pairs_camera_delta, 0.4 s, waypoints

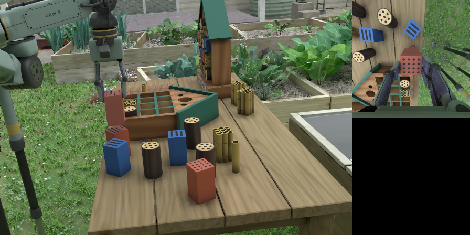R -176 -72 1021, 7 93 37, -99 10 -7, 48. Base. Camera 505, -7 -93 -37

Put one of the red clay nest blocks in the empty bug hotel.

position x=+3 y=-55 z=+137 rotation rx=+0.0 ry=+0.5 rz=+0.1 grip=-10
